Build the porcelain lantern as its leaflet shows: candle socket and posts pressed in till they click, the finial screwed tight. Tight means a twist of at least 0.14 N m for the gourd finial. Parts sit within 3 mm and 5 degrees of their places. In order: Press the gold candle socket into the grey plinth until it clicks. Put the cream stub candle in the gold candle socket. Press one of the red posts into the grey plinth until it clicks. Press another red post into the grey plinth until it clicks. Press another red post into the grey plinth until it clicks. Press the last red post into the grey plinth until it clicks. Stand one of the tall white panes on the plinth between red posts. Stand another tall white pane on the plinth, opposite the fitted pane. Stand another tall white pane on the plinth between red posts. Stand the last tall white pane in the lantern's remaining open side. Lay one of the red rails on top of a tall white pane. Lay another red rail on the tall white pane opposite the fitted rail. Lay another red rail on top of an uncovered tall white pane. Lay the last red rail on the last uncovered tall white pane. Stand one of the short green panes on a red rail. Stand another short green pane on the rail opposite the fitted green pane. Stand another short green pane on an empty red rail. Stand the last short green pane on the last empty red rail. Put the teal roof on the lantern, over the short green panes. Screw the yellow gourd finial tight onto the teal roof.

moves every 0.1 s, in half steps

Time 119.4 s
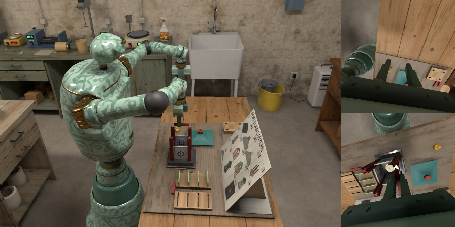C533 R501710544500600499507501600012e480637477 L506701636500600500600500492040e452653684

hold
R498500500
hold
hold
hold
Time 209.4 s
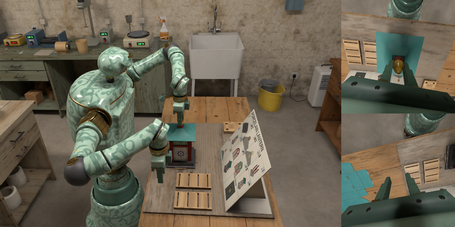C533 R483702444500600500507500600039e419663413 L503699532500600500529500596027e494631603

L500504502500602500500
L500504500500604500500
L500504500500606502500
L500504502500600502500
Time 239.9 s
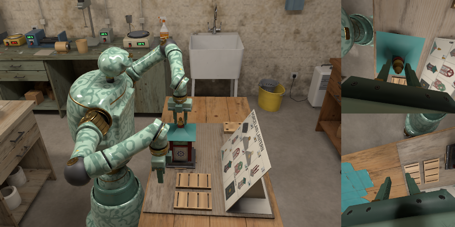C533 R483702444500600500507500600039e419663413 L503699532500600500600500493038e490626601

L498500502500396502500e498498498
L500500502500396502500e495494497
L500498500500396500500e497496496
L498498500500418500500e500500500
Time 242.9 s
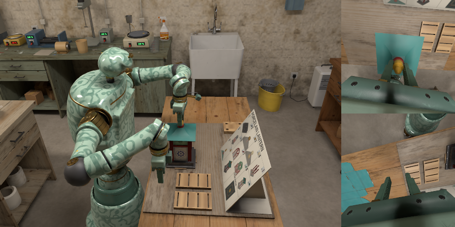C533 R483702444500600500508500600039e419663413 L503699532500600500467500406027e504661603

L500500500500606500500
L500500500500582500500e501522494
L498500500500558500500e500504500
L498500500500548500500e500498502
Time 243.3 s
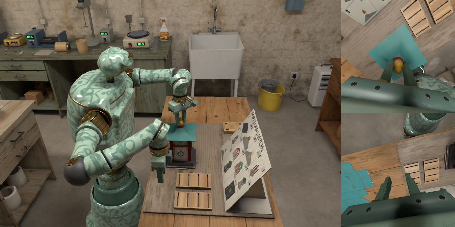C533 R483702444500600500507500600039e419663413 L503699532500600500417500444027e505666601

L500500500500548500500
L500500500500546500500e500502500
L500500500500546500500
L500500502500546500500e500498502
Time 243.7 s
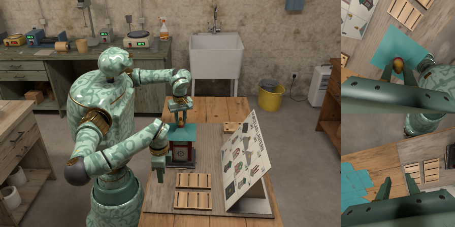C533 R483702444500600500507500600039e419663413 L503699532500600500403500477027e505666601

L500500500500544500500
L500500500500526500500
L500500500500510500500
L500500500500500500500
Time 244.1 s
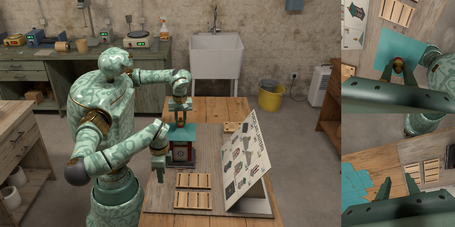C533 R483702444500600500508500600039e419663413 L503699532500600500400500497027e505667601

hold
hold
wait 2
L500500500500510500500e500496500
L500500500500520500500e500494500
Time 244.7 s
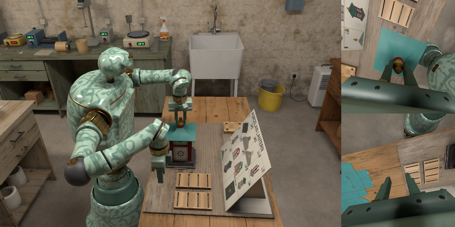C533 R483702444500600500507500600039e419663413 L503699532500600500400500499027e505666601

L500500500500526500500
L500500500500526500500e500498500
L500500500500516500500
hold
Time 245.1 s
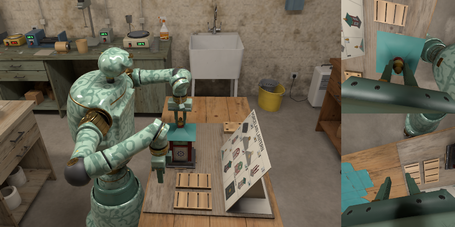C533 R483702444500600500508500600039e419663413 L503699532500600500401500515027e505666601

hold
L500500502500502500517
hold
L498498500
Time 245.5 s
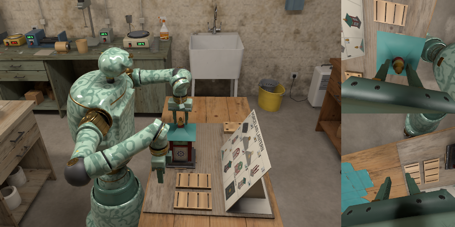C533 R483702444500600500508500600039e419663413 L503699532500600500401500516044e505666601

hold
L498494500
L500476500
L501454504500498500503
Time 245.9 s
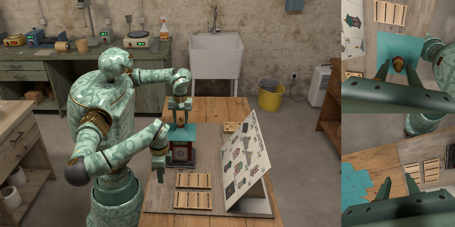C533 R483702444500600500507500600039e419663413 L503697532500600500401500516044e505664601

L501442526500492500500
L502442555500484500500
L506466586500472500500
L508492610500464500505
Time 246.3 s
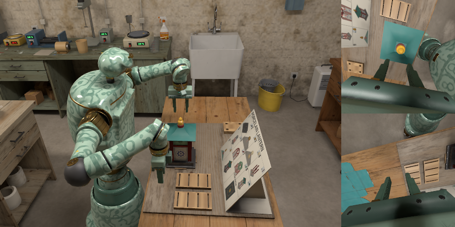C533 R483702444500600500507500600039e419663413 L504687543500600500400500503047e504654612

L508506621500462500500
L508508621500462502504
L508508621502460502500
L508508621502460502503
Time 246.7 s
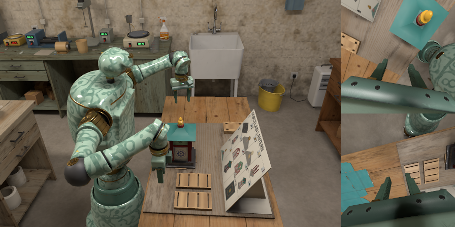C533 R483702444500600500507500600039e419663413 L506688565500600499402500478056e498654638

L509506622502460502500
L509506622502460502503
L508508621502462500500
L509508622502460500504
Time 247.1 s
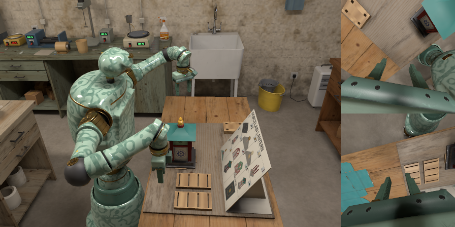C533 R483702444500600500507500600039e419663413 L508689595500600499415500447062e485656661

L509508622502460502500
L511508622502460502503
L510508618502462500500
L507506613502464500500
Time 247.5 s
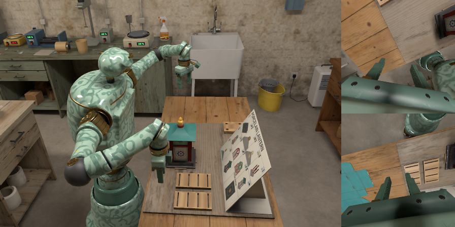C533 R483702444500600500507500600039e419663413 L511691621500600499434499425069e469661676

L504506589502472500500
L505504560502480500500
L504502532
hold
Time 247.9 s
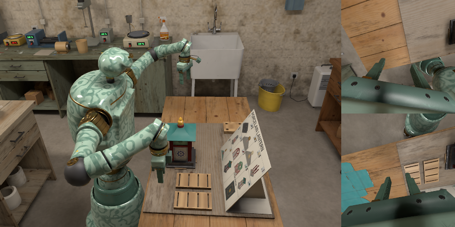C533 R483702444500600500508500600039e419663413 L512692635500600499447500415069e461663680

hold
hold
hold
hold
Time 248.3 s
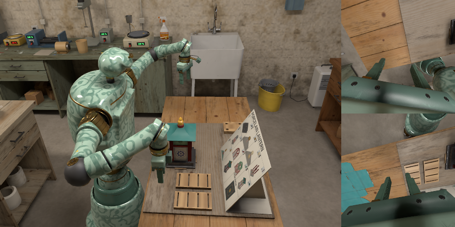C533 R483702444500600500507500600039e419663413 L512692635500600500447500415069e461663680

hold
hold
hold
hold
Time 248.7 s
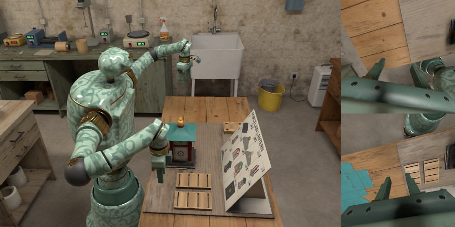C533 R483702444500600500507500600039e419663413 L512692635500600500447500415069e461663680

done
